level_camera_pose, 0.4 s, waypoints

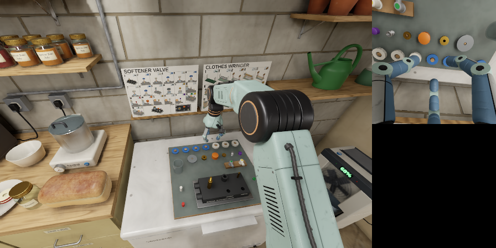R 131 543 563, 0 100 0, -97 0 23, 52, tips 0 -37 146, 29 16 146, -28 16 146. Base. Camera 704, 0 63 78, 100 0 0
R533636391500600500403500523052t500500500i500500500m500500500 B500500500

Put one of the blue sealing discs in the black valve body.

R531658403500600501407500536055t500501501i502502501m497502501
